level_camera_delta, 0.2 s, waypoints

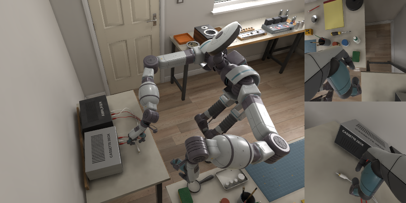R -154 1225 830, -2 100 -1, -95 -2 -30, 12, tips 24 35 133, 26 81 136, 9 54 93. L 87 946 481, -52 72 47, -57 -70 43, 16, tips 24 -33 133, 25 -84 135, 8 -54 93. Base. Camera 1277, -3 70 71, 100 4 0

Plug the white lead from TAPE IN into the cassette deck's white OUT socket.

R500515490499502499501t500500500i500500499m500500499 L500500501500500500501t499500501i500499500m500500500 B500500500
